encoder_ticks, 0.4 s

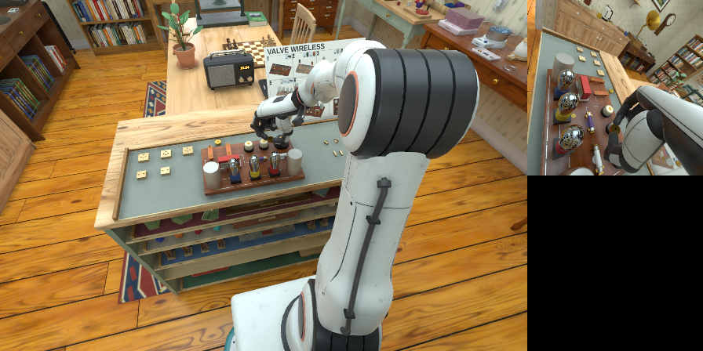R joints 17 15 107 33 57 -109, 626 -26 92, 3 2 -100, 69 73 4, 8, tips 25 45 154, 26 84 157, 9 64 89, -14 60 79, -31 59 72. Torso joints 461. Base. Camera 16 139 673, 62 -14 -77, -23 -97 0
2238,2224,3260,2424,2698,811,8,25,45,154,26,84,157,9,64,89,-14,60,79,-31,59,72,461,0,0,2048

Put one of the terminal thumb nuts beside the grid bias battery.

2123,2254,3215,2418,2722,808,0,26,53,151,27,75,153,9,64,89,-14,59,80,-30,59,72,461,0,0,2048
